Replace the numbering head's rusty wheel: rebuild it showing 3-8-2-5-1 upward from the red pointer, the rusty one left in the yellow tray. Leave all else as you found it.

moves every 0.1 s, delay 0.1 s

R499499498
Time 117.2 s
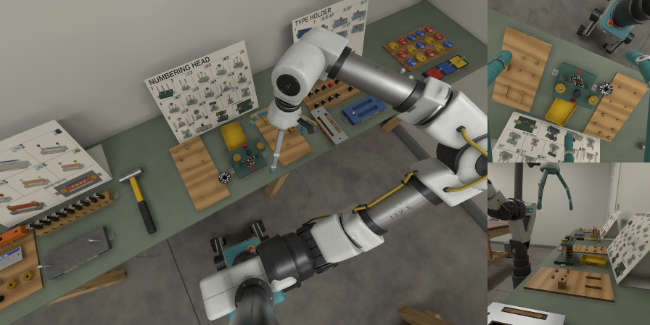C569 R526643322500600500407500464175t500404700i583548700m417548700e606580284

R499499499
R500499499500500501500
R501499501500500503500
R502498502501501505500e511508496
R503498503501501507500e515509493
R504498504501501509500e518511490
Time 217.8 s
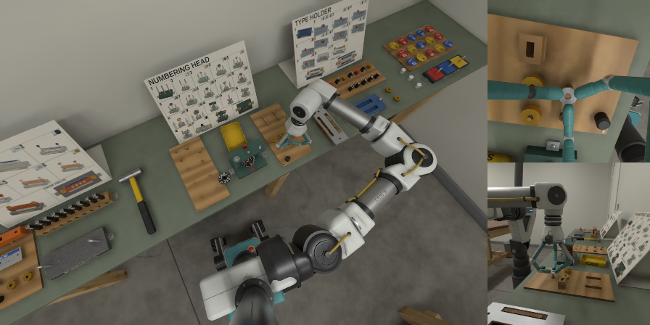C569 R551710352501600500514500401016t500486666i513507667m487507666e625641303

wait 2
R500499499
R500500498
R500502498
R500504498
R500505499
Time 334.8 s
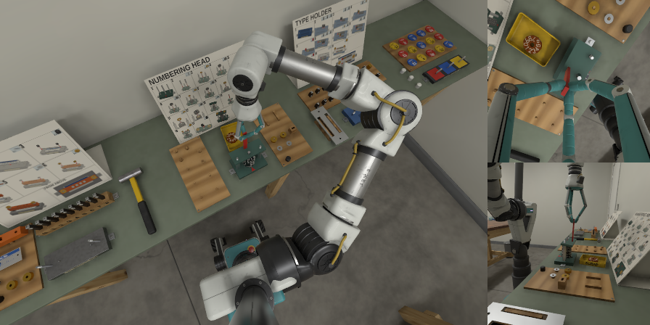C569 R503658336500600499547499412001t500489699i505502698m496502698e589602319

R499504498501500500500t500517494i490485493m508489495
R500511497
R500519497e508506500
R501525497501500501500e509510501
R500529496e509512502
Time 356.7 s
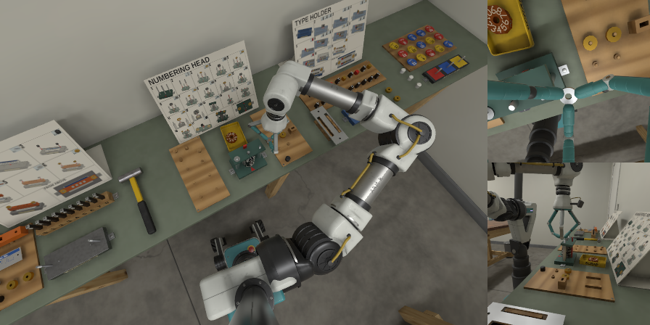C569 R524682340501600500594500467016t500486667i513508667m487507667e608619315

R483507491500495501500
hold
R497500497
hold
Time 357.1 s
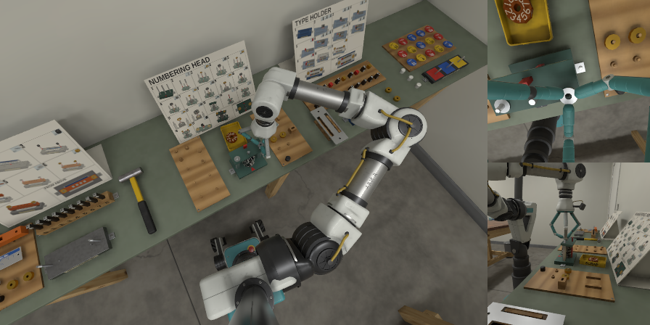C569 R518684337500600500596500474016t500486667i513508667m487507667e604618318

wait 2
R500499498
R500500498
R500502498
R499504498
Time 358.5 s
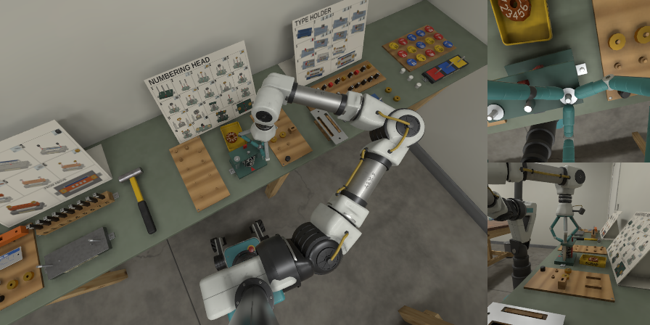C569 R517689336500600500597500474016t500486667i513508667m487507667e604620318

hold
hold
Rt500503498i496498498m504498498
Rt500501499i499499499m501499499
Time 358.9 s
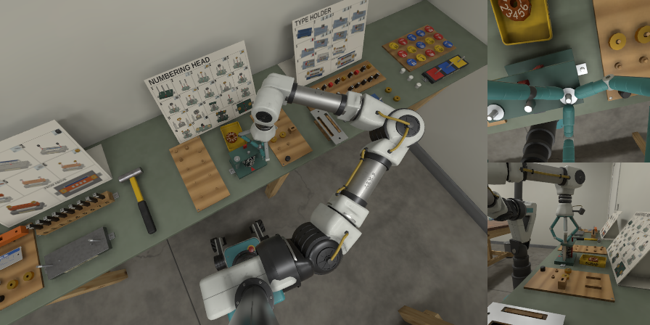C569 R517689336500600500597500474016t500486667i513508667m487508667e604620319

Rt500499500i501500500m499500500
Rt500498500i501501500m499501500
Rt500498500i502501500m498501500
Rt500493500i505503500m495503500
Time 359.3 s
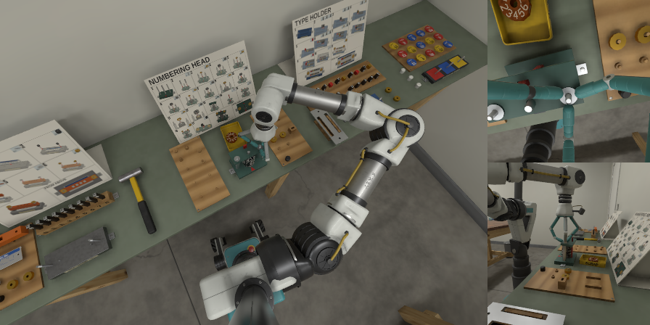C569 R517689336500600500597500474019t500485666i514508667m486508667e604620319

Rt500494501
hold
R499497499m499501501
R499491499
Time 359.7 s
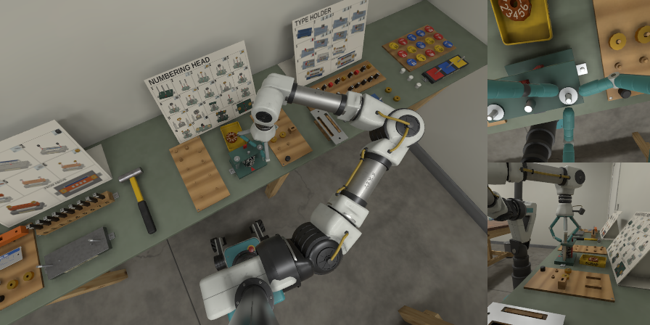C569 R517689336500600500597500474030t500479667i519511667m481511667e604620319

R499482499
R500471498
R500464498e500486494
R499464499e500487495
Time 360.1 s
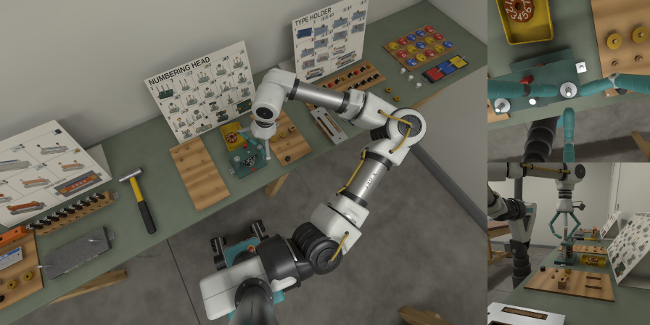C569 R517682336500600500597501474030t500479667i519511667m481511668e604617318

R499468499
R499479499
hold
hold
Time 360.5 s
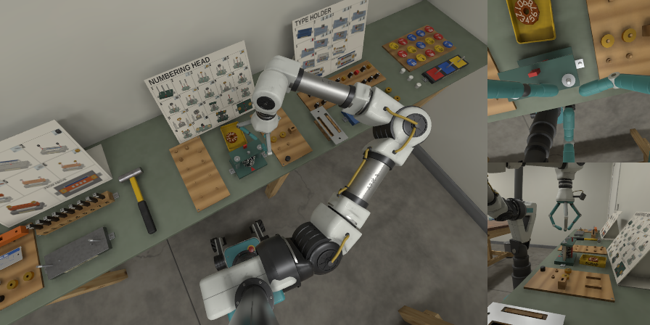C569 R517674336500600500597500474030t500479667i519511667m481511668e603614317

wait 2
Rt500496504i503502504m498501503
Rt500480519i516509519m485509518
Rt500454530i539522531m462522530
Rt500441524i547527525m453527525
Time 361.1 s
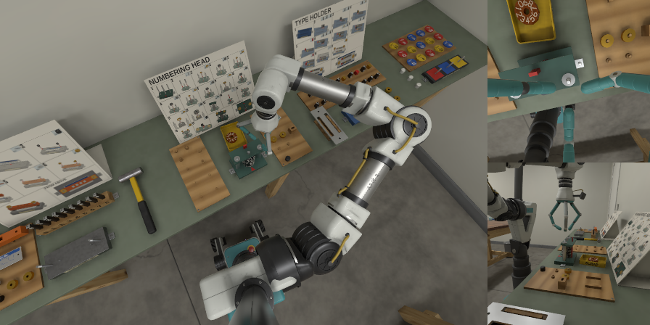C569 R517674336500600500597500474060t500462683i531518683m469518682e603614317

Rt500455510i537522511m462522511
Rt500476500i524514500m476514500
Rm488507499
Ri505503499
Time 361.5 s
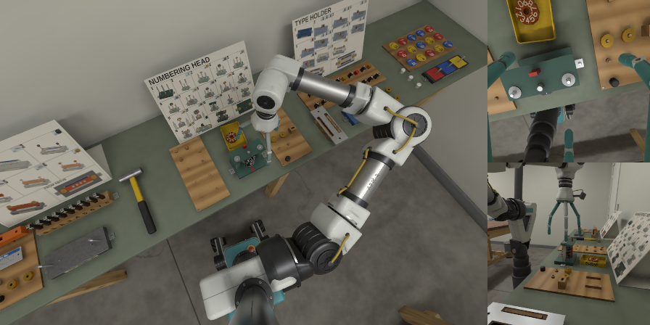C569 R517674336500600500597500474170t500406700i578545701m422545700e603614317

hold
R501499500500497500500t500506500i494497500m506496500
R504499504500491500500t500512500i489494500m511494500
R507499508500486500500t500512500i490494500m510494500
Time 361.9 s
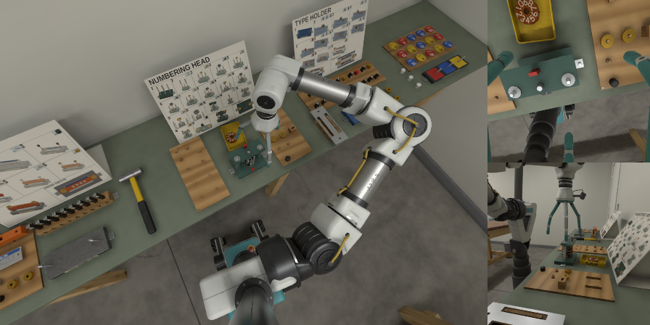C569 R518674337500600500597500476170t500408700i579546700m421546700e603614317

R509499510500483500500t500512500i490494500m509494500
R510500511500482500500t500512500i490494500m510494500
R510500511500481500500t500512500i490494500m509495500
R509500511500481500500t500512500i490494500m510495500
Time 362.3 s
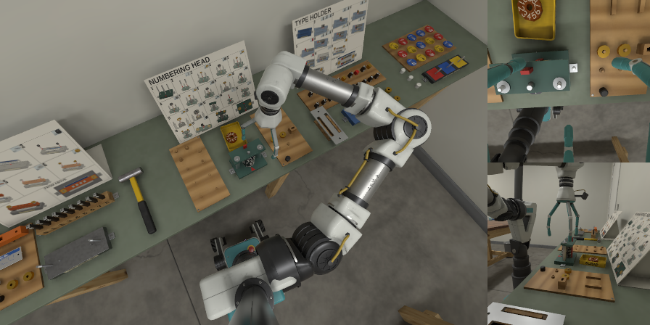C569 R521674340500600500600500494136t500426700i564537700m435537700e605616317

R509500511501481500500t500512500i490494500m510495500
R510500511501481500500t500512500i490494500m510494500
R510500511501481500500t500512500i490494500m510494500e507505496
R511500512500480500500t500512500i490494500m510494500
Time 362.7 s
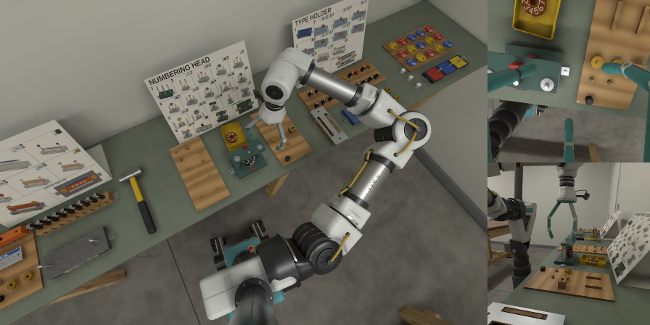C569 R524674344499600500599501517105t500443700i551529700m448530700e607619316

R511502513500478499500t500512500i490494500m510494500
R512504514500477499500t500512500i490494500m510494500
R512506514500476500500t500512500i490494500m510494500
R513508515500476500500t500512500i489494500m510494500
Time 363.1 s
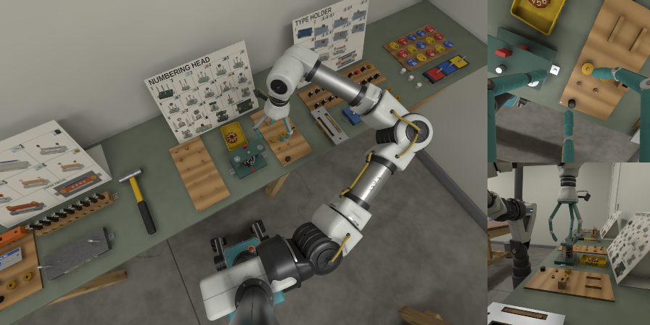C569 R528675349500600500591500541074t500459700i538522700m461523700e608620315

R513512514500476500500t500512500i489494500m511494500
R513519514501476500500t500505500i490494500m511494500
R512527514501477500500t500505500i495497500m505497500e510513496
R510537511501480500500i497498500m504497500
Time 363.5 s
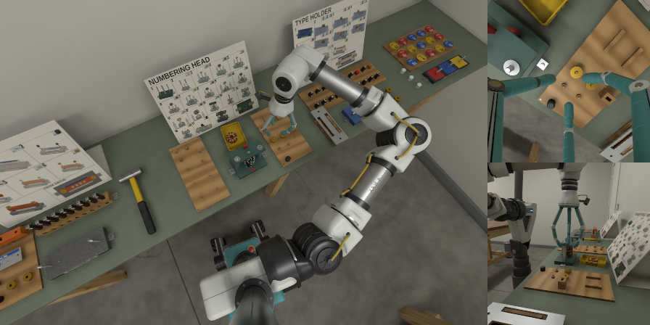C569 R533680354499600500577501564045t500471700i525514700m475515700e610624315

R507546508500486500500t500510498i490494497m511494497
R503548503500492500500t500501500i499499500m502499500
R501542501t500497501
R500529499m496502501
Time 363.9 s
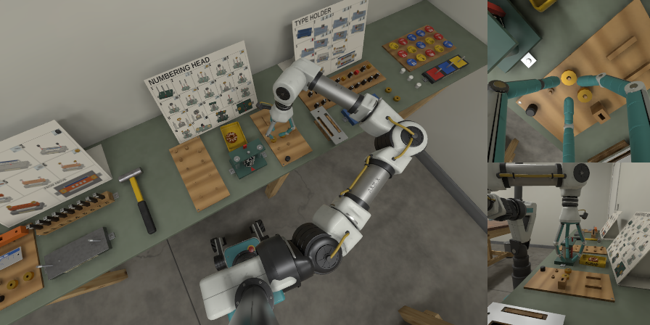C569 R535695357500600499566501575033t500477699i520511699m480512699e612629315

R499516498
hold
hold
hold
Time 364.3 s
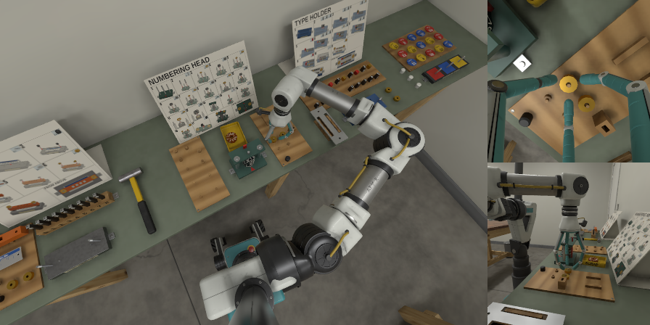C569 R534702357499600500565501576039t500474700i522512700m478513699e613632315

R500498499
R500499499
R500503499
R499509498
R499513498
R499513498t500504499i497499500m502499500
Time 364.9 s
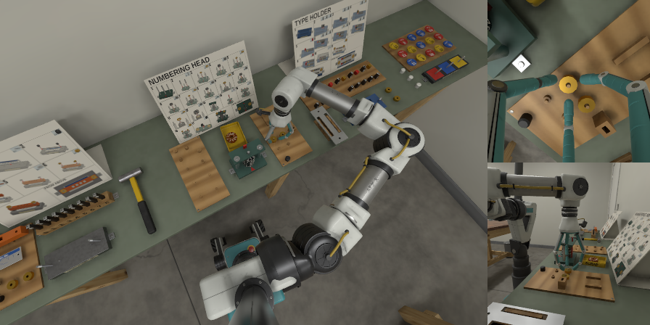C569 R535703358499600500565500576039t500474700i522513700m478513699e613632315

R499509499t500506499i495498500m504498500
Rt500506500m504498500
Rt500504500i496497500m504498500
Rt500504500i496497500m504498500
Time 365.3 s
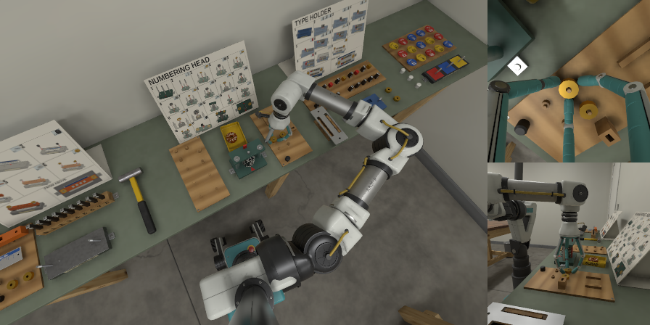C569 R535707357499600500565501576029t500480699i518511700m481511699e613634315

Rt500501500i495497500m504497500
Rt500502499i497499499m502499499
Rt500506498i492496497m507496497
Rt500511497i487493495m512493496
Rt500511497i486491495m514492495
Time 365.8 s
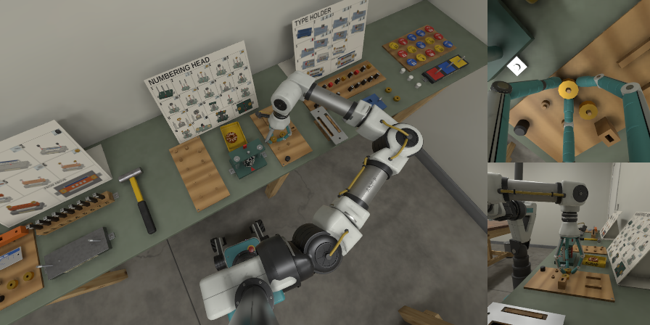C569 R535707358499600500565501576025t500481699i516510700m483510699e613634315

Rt500507498i491494497m510494497
hold
R500497498
R500490498
R500482499e501493499
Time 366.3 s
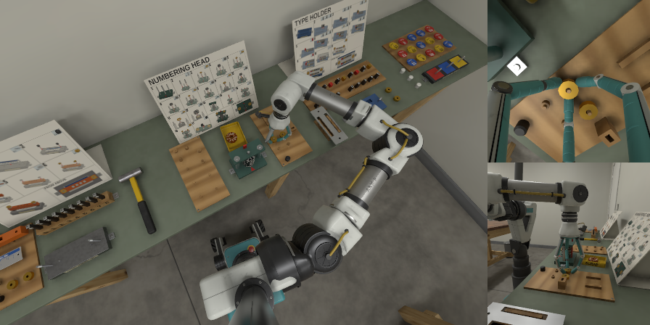C569 R535707357499600500565501576024t500482699i516509700m484510699e613634315

R499472499
R499464498
R498454497500499500500t500508498i489493496m511494497
R496445496500496499500t500509497i488493495m512493495
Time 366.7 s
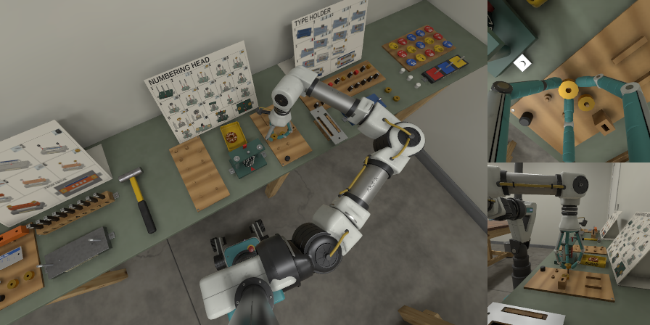C569 R534698358499600500565500576024t500482699i516509700m484510699e613630315

R488441490500485499500t500510497i486492495m514492495e491478502
R479442482500472500500
R467455472500456500500
R459469464500445500500
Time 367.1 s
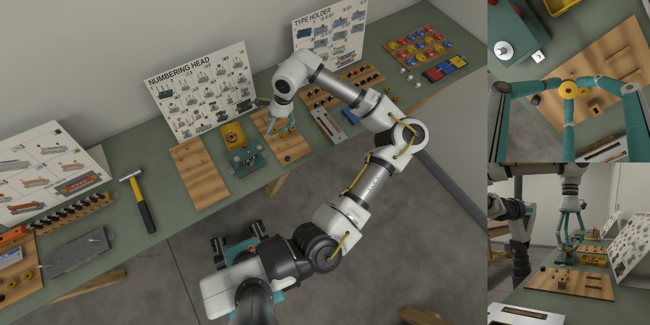C569 R532682355499600500554500584024t500482699i516509699m484510699e610624315

R453484460500437500500e475490515
R451493459500434500500e473491516
R451497458500433500500e469492517
R451498458500434500500e467494518
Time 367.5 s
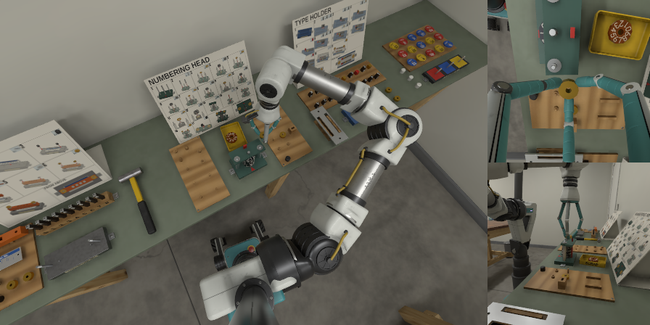C569 R518674343500600500490500600024t500482699i516509699m484510699e601619320

R451499458499434500500e464496519
R453500461499437500500e463497518
R461502467499447500500i488493496m512492496
R472505475500461500500i486492495m513491495
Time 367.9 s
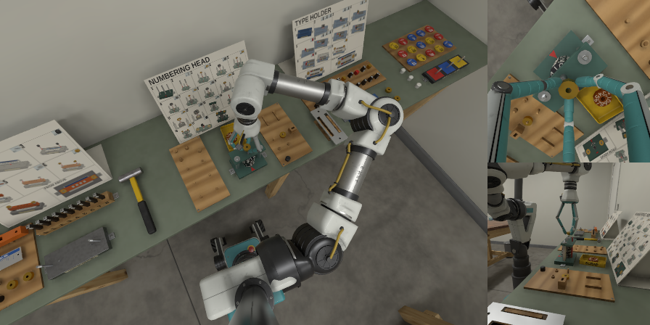C569 R500674328500600500419500559024t500482699i516509699m484510699e585616328

R484504485500477501500
R492502492500489501500
Rt500507498i491495497m509494497
R499499498
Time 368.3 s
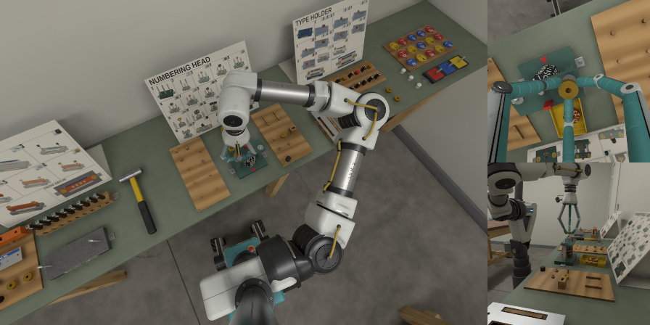C569 R495675324500600500406500535024t500482699i515509699m484509699e582617329

hold
Ri491494497m510494497
hold
R500499498
R500501498
R500503498
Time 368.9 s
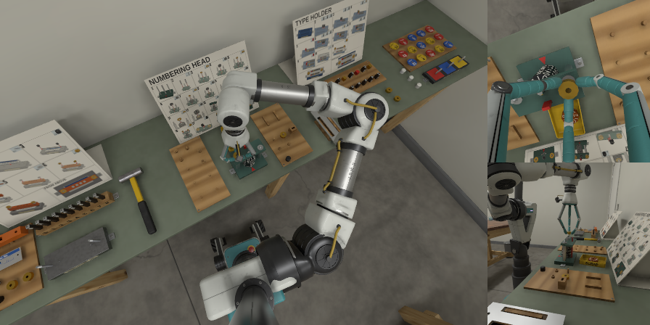C569 R495675323500600500406500535024t500482699i516509699m483509699e582617329

R499504498
R499505498
R499506498
R499507498
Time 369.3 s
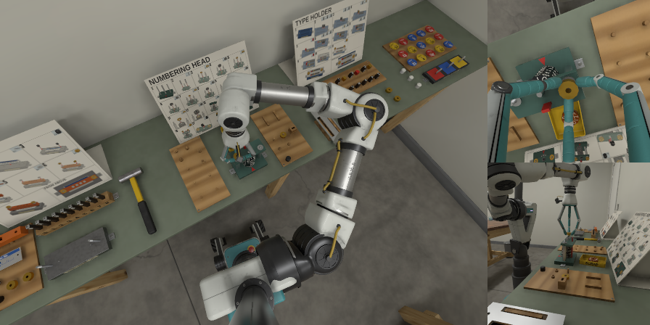C569 R495677323500600500406500535024t500482699i516509699m483509699e582618330

R500506499
hold
hold
hold
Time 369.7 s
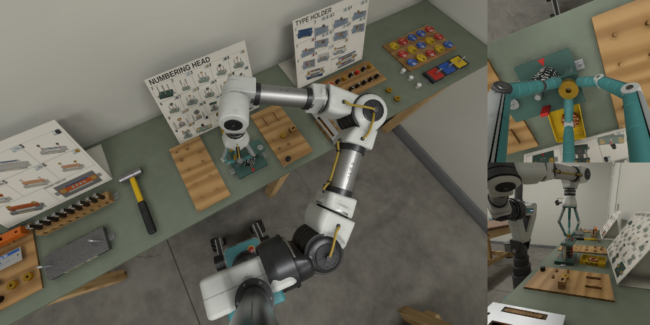C569 R495679323500600500406500535024t500482699i516509699m483510699e582619330

R500499499500508500500
R500499500500518500500e503496497
R500499500500536500500
R500499499500551500500
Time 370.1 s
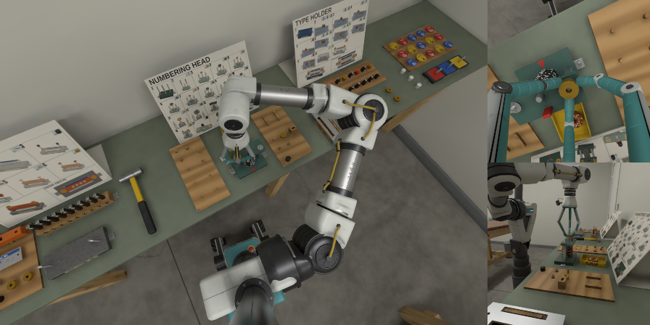C569 R495679324500600499414500551024t500482699i517509700m485510699e583618330

R500499499500562500500i487494496m510492496e505490494
R500499499500567500500
R500499499500569500500t500509498i486494495m510491496
R500499499500570500500t500510497i484493494m511490495e503487493
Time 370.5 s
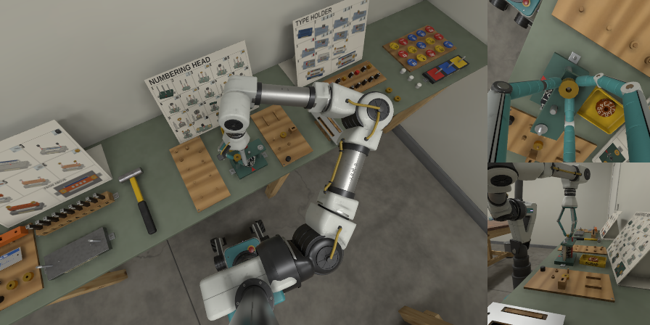C569 R495679323499600500470500595024t500482699i517509700m485510699e584614327

R500499499500570500500t500509497i485494495m510491496
R500499498500569500500t500510497i484494495m511491496
R500499498500569500500t500511497i485494495e503488493
R500499498500569500500m511491495
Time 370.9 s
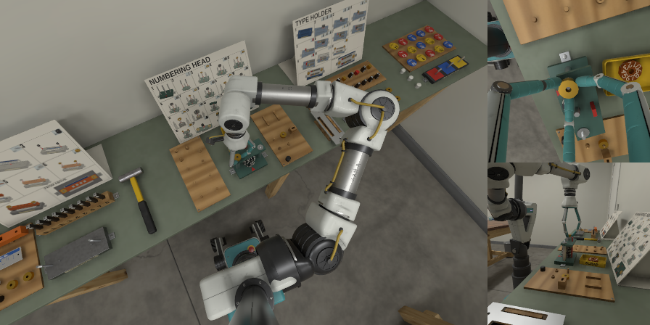C569 R495679324499600500547500588024t500482699i516509699m485510699e584610326

R500499498500570499500i485493495e502485492
R499499498500570500500
R499499498500569500500t500509498i488494496m508492497
R499499498500569500500t500508498i489495496m507492497e501486492
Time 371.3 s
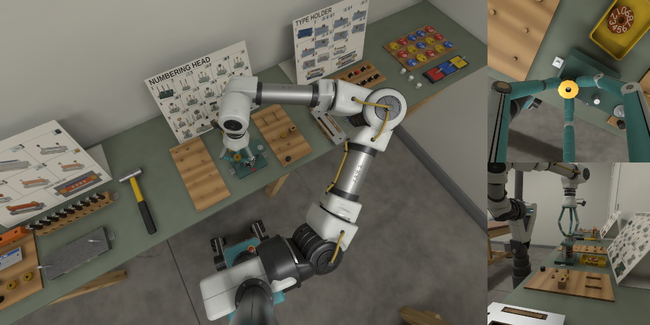C569 R495679323500600500596500528024t500482699i516509699m485510699e584604323

R499499498500569500500t500507498i490495497m506492497
R499499498500569500500e500483490
R499499499500569500500
R499499499500570500500t500509498i489494496m508492497e499483489
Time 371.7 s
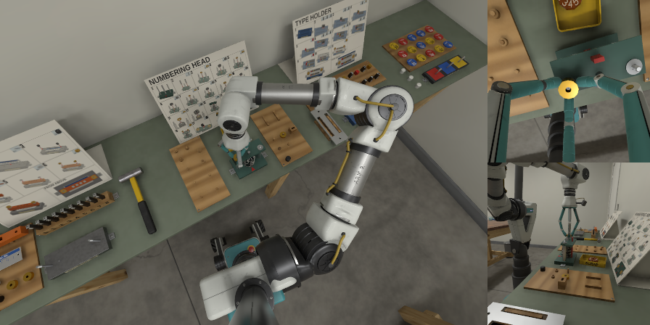C569 R495679324500600500592500461024t500481699i516509699m484509699e584601321

R499499499500570500500t500507498i490494497m507493497
R499499499500570499500
R499499499500569500500t500507498i491494497e499493495
R499499499500569500500
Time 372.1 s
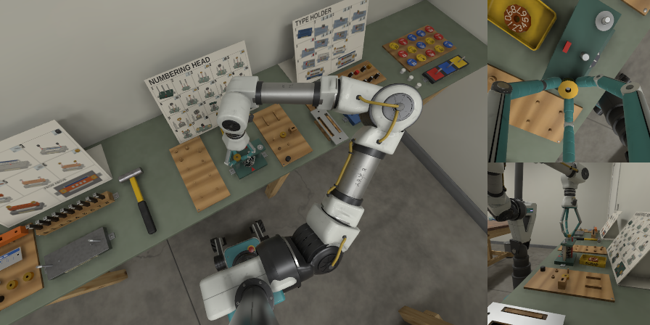C569 R495679324500600500536500407024t500481699i516509699m484509699e583594317

R499499499500569500500e502501500
R499499499500570500500t500508498i489493496m509491497
R499499499500570500500t500507498i491494497m508492497e502504502
R500499499500570500500m507492497
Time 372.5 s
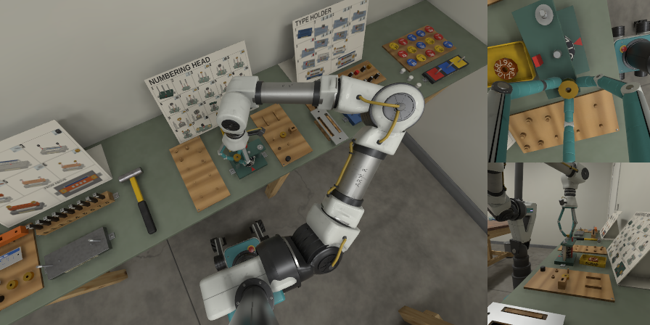C569 R495679324500600500459500409024t500482699i516509699m484509699e582593316

R500499499500569500500t500508498i489493496m509491497
R500499499500566500500t500506499i493496498m505494498
R500499499500548499500t500502499i498498499m502498499
R500499499500527500500t500499500i501500500m499500500
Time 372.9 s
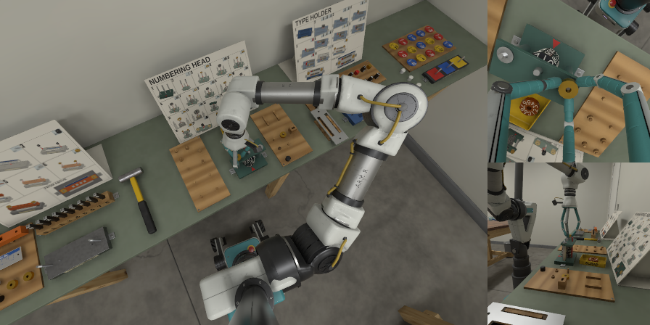C569 R495680324500600500405500469025t500482699i516509700m484510699e582590315

R500499499500510500500t500498500i501500500m499500500
R500499499500498500500t500498500i501501500m498500500
R499499499500477500500t500497500i502501500
R499499499500454500500t500496500i504503500m496502500
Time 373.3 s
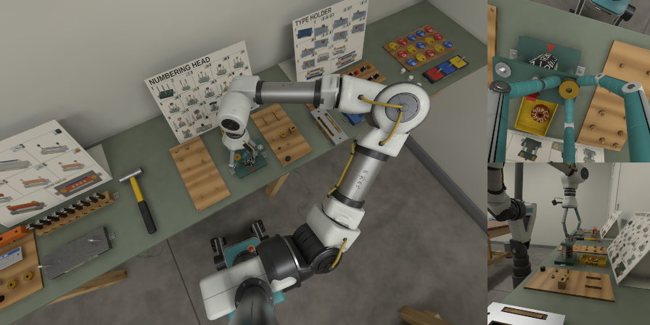C569 R495680324500600500403500475029t500479699i518510700m482511699e582589314

R499499499500438500500t500496500m497502500
R500499499500431500500e504521513
R499499498500429500500m499500500
R499499498500428500500
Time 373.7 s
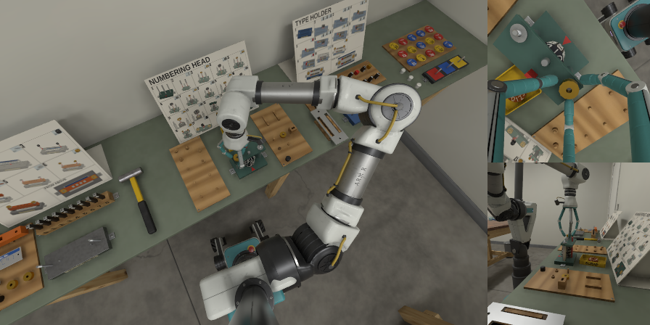C569 R495680324500600500449500414038t500475699i522513700m479513699e583596319

R499499498500427500500e505518510
R500499499501427500500
R499499499501428500500
R499499498500428500500
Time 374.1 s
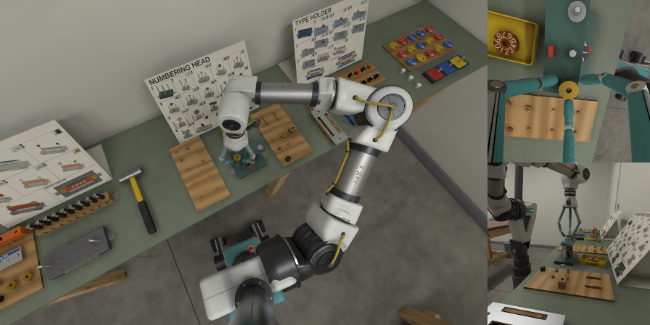C569 R495679324500600500529500404038t500475699i522513700m478513700e583602322

R499499499500428500500e504519509
R500499499500428500500
R500499498500428500500e502514506
R500499498500428500500
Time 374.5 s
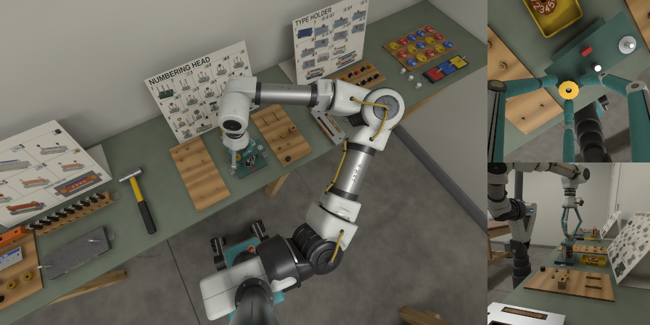C569 R495679324500600500585500447038t500475699i522513700m478513700e584606324

R499499498500428500500
R499499499500427500500e502517507
R499499499500427500500
R499499499500428500500
